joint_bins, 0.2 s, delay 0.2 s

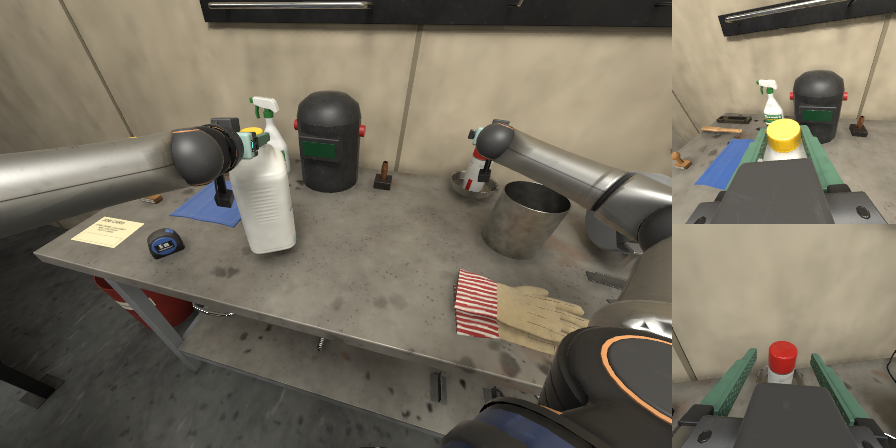R joints 74 86 -71 84 -162 60 -103, 487 -741 1132, 49 -83 -27, -86 -51 0, 79. L joints 111 1 -108 74 39 -36 85, 644 -147 1192, 83 -49 -26, -51 -86 0, 46. Torso joints 361. Camera 115 -42 1391, 66 -38 -65, -50 -87 0

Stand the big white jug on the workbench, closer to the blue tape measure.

128 128 128 128 128 128 128 251 130 149 124 140 125 138 126 117 128
